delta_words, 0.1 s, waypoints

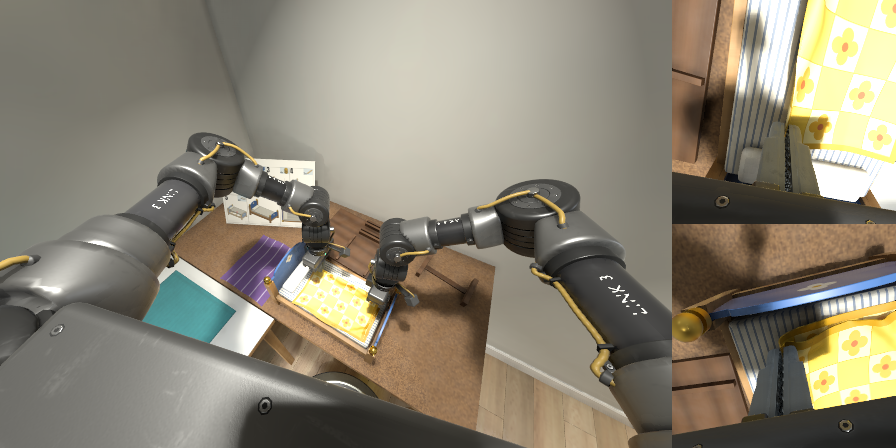R 130 686 270, 0 100 0, -50 0 -86, 2. L -53 687 377, 0 100 -1, -50 -1 -86, 2. Base. Camera 816, 0 77 64, 100 0 0

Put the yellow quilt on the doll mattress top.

R right 14 down 24 away 22 tipaway 0 close 2 L right 12 down 22 away 22 tipaway 0 close 2 B500500500
